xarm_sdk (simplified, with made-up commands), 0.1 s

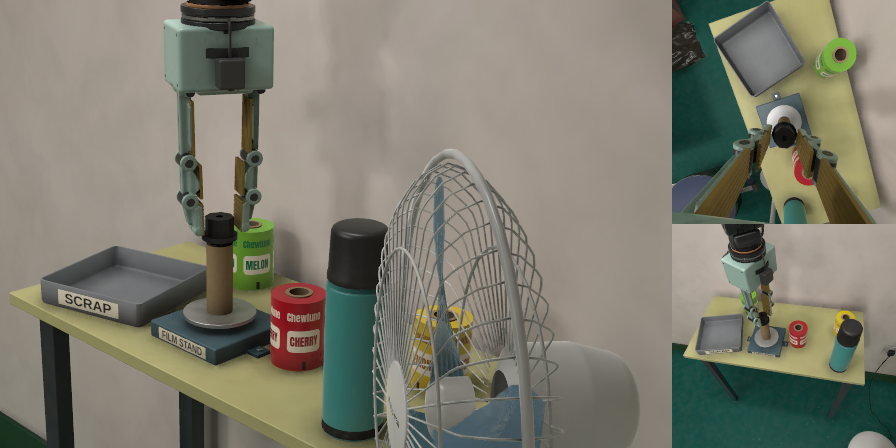R 779 493 174, 0 0 -100, 90 -44 0, 46. Camera -95 -478 590, 71 63 -31, 67 -74 3
arm.set_servo_cartesian([779.3, 492.6, 173.6, 179.8, 0.1, 63.9])
arm.set_gripper_position(224)

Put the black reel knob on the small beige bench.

arm.set_servo_cartesian([779.3, 492.4, 173.8, 179.8, 0.1, 64.3])
arm.set_gripper_position(142)
